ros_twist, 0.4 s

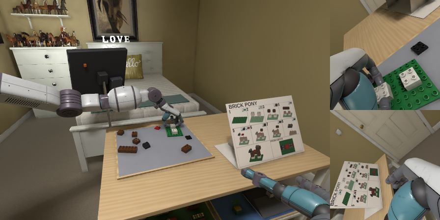R 670 -533 253, 52 82 -24, 76 -57 -31, 119, tips 21 -14 152, 30 130 154, 6 130 155. L 953 95 19, 1 0 -100, -86 52 0, 14, tips 24 -34 133, 26 -81 135, 9 -56 79. Base. Camera 303 -574 541, 60 69 -40, 75 -66 0

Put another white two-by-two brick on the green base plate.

right_twist: {linear: {x: 0.000, y: 0.000, z: 0.000}, angular: {x: 0.00, y: 0.00, z: 0.00}}
right_gripper: {position: 0.119}
right_thumb: {thumb_x: 0.000, thumb_y: 0.000, thumb_z: 0.000}
right_index: {index_x: 0.000, index_y: 0.000, index_z: 0.000}
right_middle: {middle_x: 0.000, middle_y: 0.000, middle_z: 0.000}
left_twist: {linear: {x: -0.001, y: 0.000, z: 0.013}, angular: {x: 0.00, y: 0.00, z: 0.00}}
left_gripper: {position: 0.016}
left_thumb: {thumb_x: 0.000, thumb_y: 0.015, thumb_z: 0.003}
left_index: {index_x: 0.000, index_y: -0.013, index_z: 0.003}
left_middle: {middle_x: 0.000, middle_y: 0.000, middle_z: 0.005}
cmd_vel: {linear: {x: 0.000, y: 0.000}, angular: {z: 0.000}}
